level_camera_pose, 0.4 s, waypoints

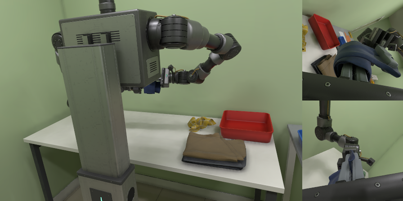R -30 245 1247, -98 -5 17, 15 -74 66, 3. L -20 305 1279, 98 5 -17, -6 -80 -60, 4. Base. Camera 636, -2 30 95, 100 8 0
R493561562402495517515426566003 L495576570598505483494420440004 B500500500

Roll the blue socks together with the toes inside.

R492565559402495517515426566000 L495576570598506483491434425000
